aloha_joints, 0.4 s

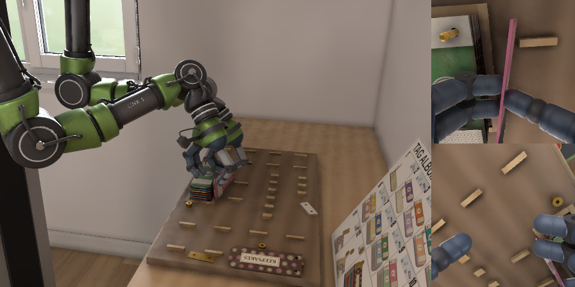R joints -45 8 100 -39 -96 -110, 442 43 131, 0 0 -100, -84 54 0, 50, tips 0 -35 131, 12 33 132, -12 33 132. L joints 1 -13 112 8 -59 168, 447 218 69, 0 0 -100, 99 -15 0, 0, tips 0 8 129, 12 -7 130, -12 -7 130. Torso joints 732. Base. Camera 638 -836 583, -19 91 -37, 98 21 1
[0.025, -0.229, 1.947, 0.132, -1.029, 2.937, 0.00, 0.000, 0.008, 0.129, 0.012, -0.007, 0.130, -0.012, -0.007, 0.130, -0.786, 0.133, 1.745, -0.683, -1.669, -1.926, 0.40, 0.000, -0.035, 0.131, 0.012, 0.033, 0.132, -0.012, 0.033, 0.132, 0.732, 0.000, 0.000, 0.000]

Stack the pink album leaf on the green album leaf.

[0.111, -0.174, 1.941, 0.151, -1.077, 2.905, 0.00, 0.000, 0.004, 0.126, 0.012, -0.004, 0.129, -0.012, -0.005, 0.129, -0.786, 0.133, 1.746, -0.683, -1.669, -1.926, 0.40, 0.000, -0.035, 0.131, 0.012, 0.033, 0.133, -0.012, 0.033, 0.132, 0.732, 0.000, 0.000, 0.000]
